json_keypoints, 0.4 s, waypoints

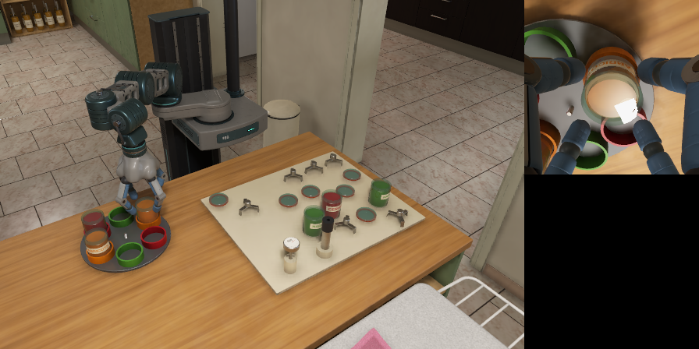R 429 -417 87, 0 0 -100, 94 34 0, 69, tips 0 -44 157, 44 0 157, 0 44 157, -44 0 157. Base. Camera 1382 -676 847, -67 46 -58, 56 83 0
{"arm": {"points": [428.7, -416.9, 206.8, 387.4, -432.3, 86.6, 471.1, -401.8, 87.0], "thumb": [0.0, -44.3, 157.4], "index": [43.9, 0.0, 157.4], "middle": [0.0, 43.9, 157.2], "ring": [-43.8, 0.0, 157.1]}, "base": [0.0, 0.0, 0.000]}

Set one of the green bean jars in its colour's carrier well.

{"arm": {"points": [467.6, -369.3, 243.6, 425.2, -387.5, 123.7, 509.8, -351.6, 123.5], "thumb": [0.0, -45.7, 157.4], "index": [45.7, 0.0, 157.4], "middle": [0.0, 45.6, 157.2], "ring": [-45.5, 0.0, 157.1]}, "base": [0.1, 0.0, 0.000]}
